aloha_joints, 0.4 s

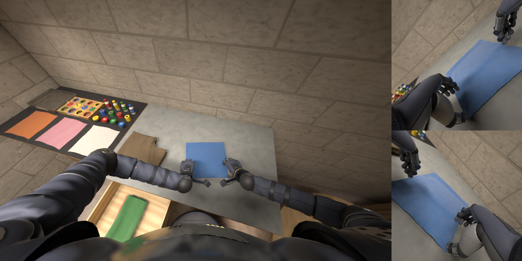R joints 14 47 -68 102 -14 -42 75, 408 -185 866, 10 3 -99, 97 20 11, 52, tips 15 13 124, 21 81 125, 4 80 126, -13 81 121, -27 82 110. L joints 50 19 -117 95 -3 -73 109, 402 31 867, 11 5 -99, -99 12 -10, 52, tips 15 -13 124, 21 -80 126, 4 -80 126, -12 -80 122, -28 -83 109. Torso joints 924. Base. Head 0 53. Camera 123 -1 1627, 61 0 -79, 0 -100 0
[0.865, 0.330, -2.034, 1.657, -0.058, -1.277, 1.897, 0.54, 0.015, -0.013, 0.124, 0.021, -0.080, 0.126, 0.004, -0.080, 0.126, -0.012, -0.080, 0.122, -0.028, -0.083, 0.109, 0.241, 0.817, -1.183, 1.777, -0.243, -0.738, 1.312, 0.54, 0.015, 0.013, 0.124, 0.021, 0.081, 0.125, 0.004, 0.080, 0.126, -0.013, 0.081, 0.121, -0.027, 0.082, 0.110, 0.924, 0.000, 0.000, 0.000, 0.000, 0.919]

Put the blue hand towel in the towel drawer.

[0.959, 0.320, -2.000, 1.523, 0.105, -1.027, 1.795, 0.54, 0.015, -0.013, 0.124, 0.021, -0.081, 0.126, 0.004, -0.080, 0.125, -0.012, -0.080, 0.122, -0.028, -0.083, 0.109, 0.414, 0.717, -1.229, 1.662, 0.007, -0.805, 1.158, 0.54, 0.015, 0.014, 0.124, 0.021, 0.081, 0.125, 0.004, 0.080, 0.126, -0.013, 0.081, 0.121, -0.027, 0.082, 0.110, 0.922, 0.000, 0.000, 0.000, -0.001, 0.919]
